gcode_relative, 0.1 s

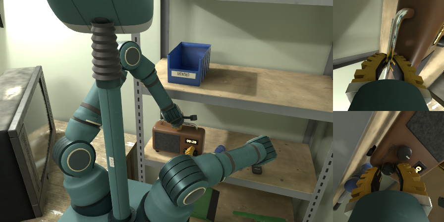R 531 -131 60, 100 1 0, 0 74 67, 34. L 593 -29 182, 75 0 -67, -67 0 -75, 7. Camera -513 -302 875, 84 26 -49, 30 -95 1

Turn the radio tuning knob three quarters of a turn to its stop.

T1 G91 G1 X-0.3 Y0.4 Z0.2 A0.0 B0.0 C0.0 S32.4
T2 G91 G1 X0.0 Y0.0 Z0.0 A0.0 B0.0 C0.0 S1.7
